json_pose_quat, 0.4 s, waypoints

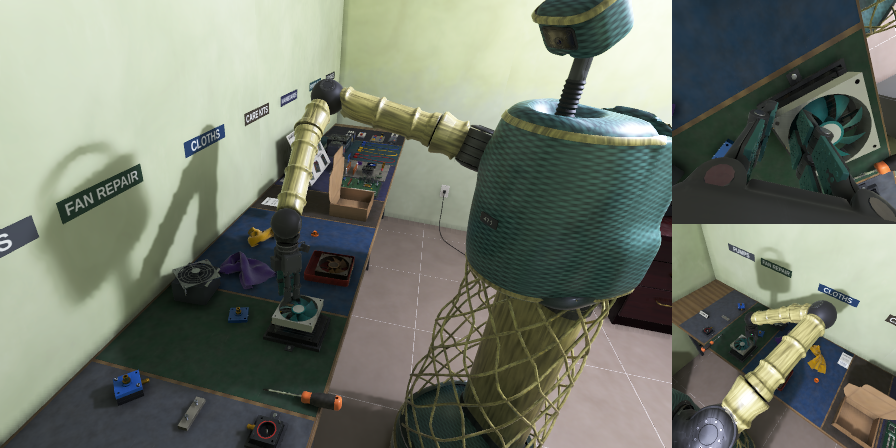R 677 -242 101, -1 8 -100, -15 99 8, 28. Base. Camera 941 659 858, -36 -80 -48, -92 38 6
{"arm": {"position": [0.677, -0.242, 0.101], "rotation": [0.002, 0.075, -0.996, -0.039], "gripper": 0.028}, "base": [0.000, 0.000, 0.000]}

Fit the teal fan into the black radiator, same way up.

{"arm": {"position": [0.677, -0.242, 0.095], "rotation": [0.002, 0.075, -0.996, -0.041], "gripper": 0.000}}
